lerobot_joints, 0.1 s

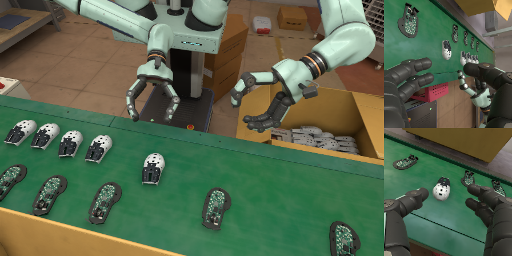R joints 4 76 46 116 56 -99 44, 662 114 115, 89 17 -43, 27 -95 18, 73, tips 0 -49 176, 15 46 178, -15 47 178. L joints 12 39 -31 86 40 84 10, 679 372 200, 43 -70 -57, 5 -61 79, 54, tips 0 39 163, 15 -37 165, -15 -38 165. Torso joints 466. Camera 1076 322 582, -64 -12 -76, -22 98 2
{"right_j1.pos": 4.1, "right_j2.pos": 75.7, "right_j3.pos": 46.1, "right_j4.pos": 115.8, "right_j5.pos": 56.0, "right_j6.pos": -98.5, "right_j7.pos": 44.1, "right_grip.pos": 48, "right_thumb_x.pos": 0.0, "right_thumb_y.pos": -48.6, "right_thumb_z.pos": 176.3, "right_index_x.pos": 15.2, "right_index_y.pos": 46.1, "right_index_z.pos": 178.0, "right_middle_x.pos": -15.2, "right_middle_y.pos": 46.9, "right_middle_z.pos": 177.9, "left_j1.pos": 11.6, "left_j2.pos": 39.1, "left_j3.pos": -31.4, "left_j4.pos": 86.2, "left_j5.pos": 39.8, "left_j6.pos": 84.1, "left_j7.pos": 10.2, "left_grip.pos": 35, "left_thumb_x.pos": 0.0, "left_thumb_y.pos": 38.9, "left_thumb_z.pos": 163.0, "left_index_x.pos": 15.2, "left_index_y.pos": -37.5, "left_index_z.pos": 164.9, "left_middle_x.pos": -15.2, "left_middle_y.pos": -37.7, "left_middle_z.pos": 164.8, "t1.pos": 465.6}

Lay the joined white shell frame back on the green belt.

{"right_j1.pos": 3.8, "right_j2.pos": 74.5, "right_j3.pos": 47.1, "right_j4.pos": 116.4, "right_j5.pos": 59.4, "right_j6.pos": -98.3, "right_j7.pos": 43.4, "right_grip.pos": 48, "right_thumb_x.pos": 0.0, "right_thumb_y.pos": -48.3, "right_thumb_z.pos": 176.2, "right_index_x.pos": 15.2, "right_index_y.pos": 46.4, "right_index_z.pos": 178.0, "right_middle_x.pos": -15.2, "right_middle_y.pos": 46.5, "right_middle_z.pos": 177.9, "left_j1.pos": 11.5, "left_j2.pos": 39.0, "left_j3.pos": -31.5, "left_j4.pos": 86.3, "left_j5.pos": 39.8, "left_j6.pos": 84.0, "left_j7.pos": 10.3, "left_grip.pos": 36, "left_thumb_x.pos": 0.0, "left_thumb_y.pos": 39.0, "left_thumb_z.pos": 163.0, "left_index_x.pos": 15.2, "left_index_y.pos": -37.4, "left_index_z.pos": 164.4, "left_middle_x.pos": -15.2, "left_middle_y.pos": -37.5, "left_middle_z.pos": 164.2, "t1.pos": 465.6}
